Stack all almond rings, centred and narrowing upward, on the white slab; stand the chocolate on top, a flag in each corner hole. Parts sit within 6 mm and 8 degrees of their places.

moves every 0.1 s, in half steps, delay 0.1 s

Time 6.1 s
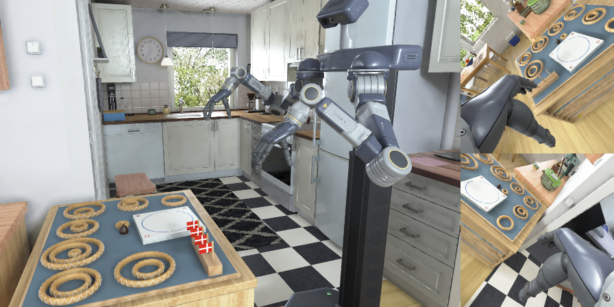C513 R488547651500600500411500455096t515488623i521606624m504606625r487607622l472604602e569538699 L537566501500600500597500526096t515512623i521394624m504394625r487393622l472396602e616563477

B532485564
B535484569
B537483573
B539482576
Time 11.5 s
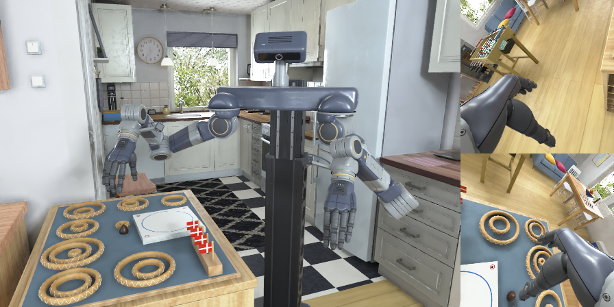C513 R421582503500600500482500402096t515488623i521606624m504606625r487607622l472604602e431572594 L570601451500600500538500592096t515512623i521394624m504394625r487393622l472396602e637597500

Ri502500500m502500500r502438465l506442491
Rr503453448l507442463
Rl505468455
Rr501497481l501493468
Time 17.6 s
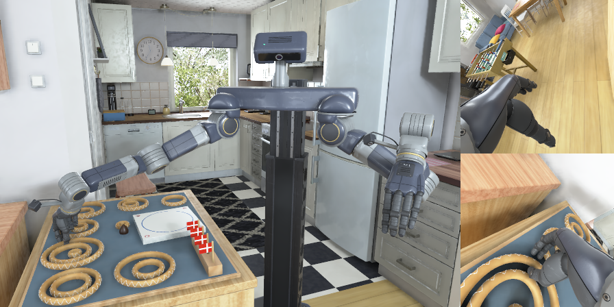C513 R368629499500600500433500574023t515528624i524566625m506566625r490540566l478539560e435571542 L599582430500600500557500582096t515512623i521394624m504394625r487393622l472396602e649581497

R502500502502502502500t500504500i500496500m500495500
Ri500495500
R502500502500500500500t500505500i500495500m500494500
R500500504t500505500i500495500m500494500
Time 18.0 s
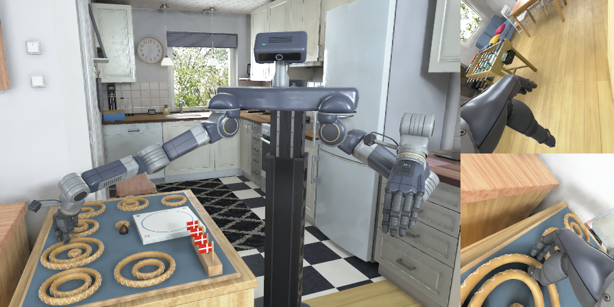C513 R368629499499600500433499575017t515530624i524562625m506561626r490540566l478539560e436571541 L599582430500600500557500582096t515512623i521394624m504394625r487393622l472396602e649581497

Rt500505500i500495500m500495500
Rt500504500i500495500m500494500
Rt500501499i500495500m500500499
Rt500508498i499498499m500497498
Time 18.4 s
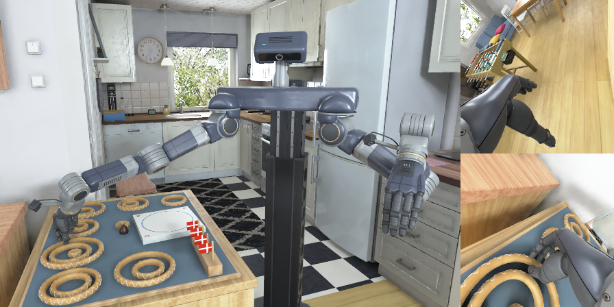C513 R368629499499600500433500574011t515531625i524557626m506557626r490540566l478539560e435571541 L599582430500600500557500582096t515512623i521394624m504394625r487393622l472396602e649581497

Rt501518494i498495497m500493496r500500498l501500498
Rt502527491i498491496m499489495r500500497
R502498502t503527490i498489496m499488495r500500497l501500497
R502488504m499488494r500500497
R502474504i497488495r500500497l501500498
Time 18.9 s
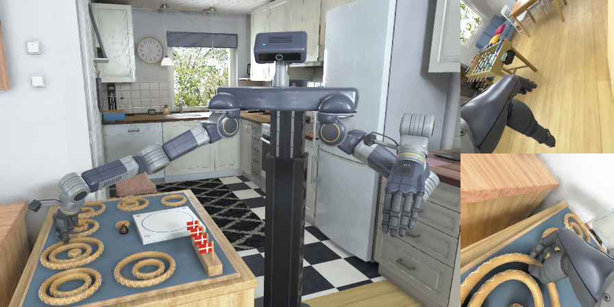C513 R368629499499600500433499575009t515533625i524557625m506557625r490540564l479539558e435571541 L599582430500600500557500582096t515512623i521394624m504394625r487393622l472396602e649581497

R500452502r500500497l500500498
R500434502i498488495r500500497l500500498e486470505
R502426504
R506428510500496500500m500489495r500501497l500501498
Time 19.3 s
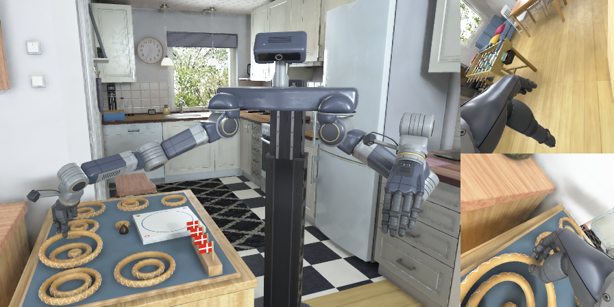C513 R368619500499600500433499575008t515533625i523556625m506556625r490540560l479539555e433568543 L599582430500600500557500582096t515512623i521394624m504394625r487393622l472396602e649581497

R515442533500488500500
R524458557500482498500
R531468573500476498500t502526490i498490496r499501499l500501498
R543470582500470498500e492530614
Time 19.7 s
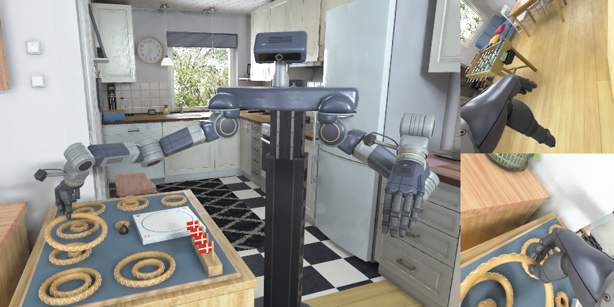C513 R371607506499600501428499569007t516533625i524555625m507556625r491541557l479540553e429568555 L599582430500600500557500582096t515512623i521394624m504394625r487393622l472396602e649581497

R555474580498468498500e502530614
R561482572498466498500r500502499e514530603
R566488561500464498500e522530591
R572492551500464500500e527528579
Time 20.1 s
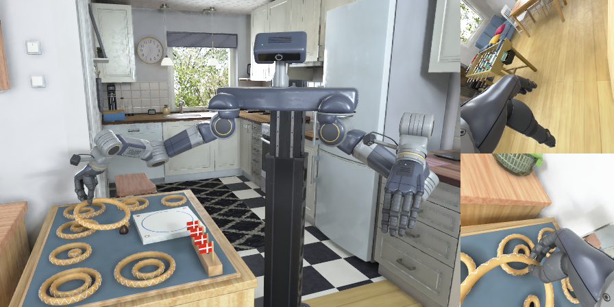C513 R382601523499600500413499550007t516533625i524555625m507556625r490542556l478541551e430576581 L599581430500600500557500582096t515512623i521394624m504394625r487393622l472396602e649581497

R578498541500466498500e529528569
R585500533500466498500e532526559
R589504521500464498500e534526549
R594512512500464498500e534528539
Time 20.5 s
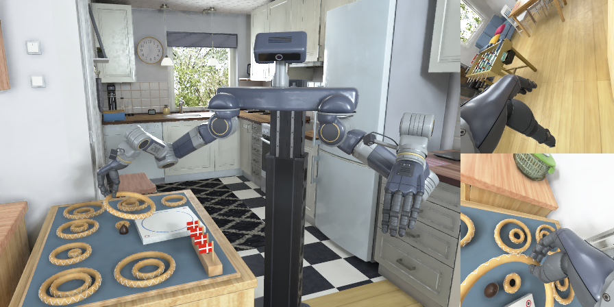C513 R399601533499600500403499525007t516533625i524555625m507556625r490543556l478541551e437582597 L599582430500600500557500582096t515512623i521394624m504394625r487393622l472396602e649581497

R594518504500468498500e531526527
R588518495500472498500e525524517
R570516493500476498500
R544510494500484498500
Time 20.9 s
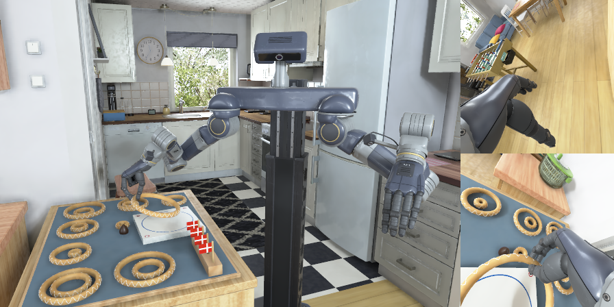C513 R420604533499600499400499500007t516533625i524555625m507556625r490543556l478541551e444588604 L599582430500600500557500582096t515512623i521394624m504394625r487393622l472396602e649581497

R524506497500492498500
hold
hold
hold
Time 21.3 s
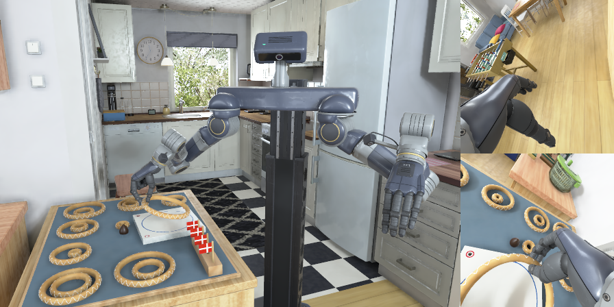C513 R426606532499600500400499492007t516533625i524555625m507556625r490543556l478541551e446590604 L599582430500600500557500582096t515512623i521394624m504394625r487393622l472396602e649581497

hold
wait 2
R498500502
hold
hold
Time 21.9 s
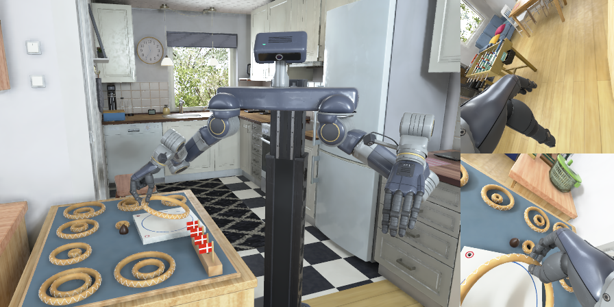C513 R426606532499600500400499492007t516533625i524555625m507556625r490543556l478541551e446590604 L599582430500600500557500582096t515512623i521394624m504394625r487393622l472396602e649581497

hold
R500510502500500494500
R498522502500500488500t502526489i498491496m498490495l500501500
R496534502503500482500
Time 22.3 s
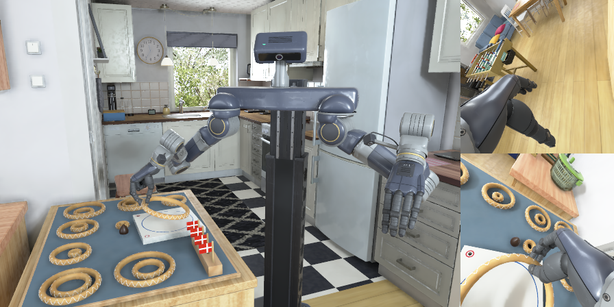C513 R426608532502600500400502492007t515533625i524555625m507556625r490543556l478541551e446590605 L599582430500600500557500582096t515512623i521394624m504394625r487393622l472396602e649581497

R496540502503500480500
R496542502501500478500e512510504
R496542502501500478500e510506504
R498536502501500482500
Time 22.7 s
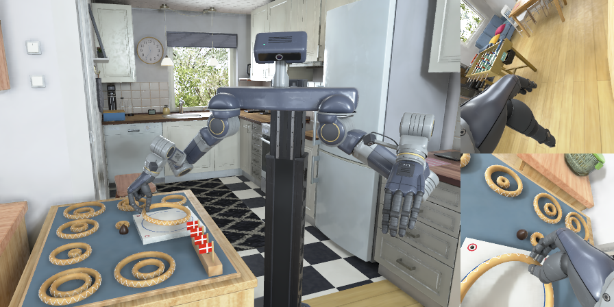C513 R425617532518598501402518493007t515533624i524556625m505556625r490543556l478542551e449593605 L599582430500600500557500582096t515512623i521394624m504394625r487393622l472396602e649581497

R500526502500500488500
R500512502500500492500
Rm500491496
R500498502500500500500
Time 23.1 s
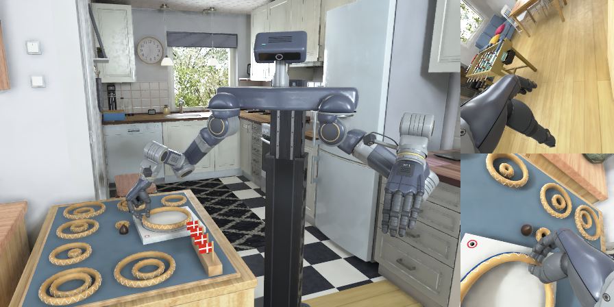C513 R425621532526596502404526493007t515533624i524556625m505556625r490543556l478542551e451594605 L599582430500600500557500582096t515512623i521394624m504394625r487393622l472396602e649581497

hold
R502500502
R502504502
R502506504
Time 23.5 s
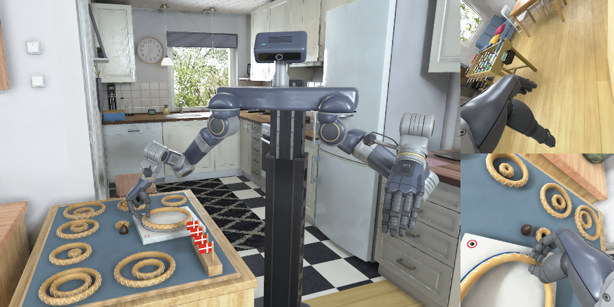C513 R425622532526597502404526493007t515534624i524556625m506556625r490543556l478542551e451594605 L599582430500600500557500582096t515512623i521394624m504394625r487393622l472396602e649581497

R502506504
R502506502t501519493i498492497m500493497
R500504502t500507498i499497499m500497499
R500502502t500499500i500501500m500501500
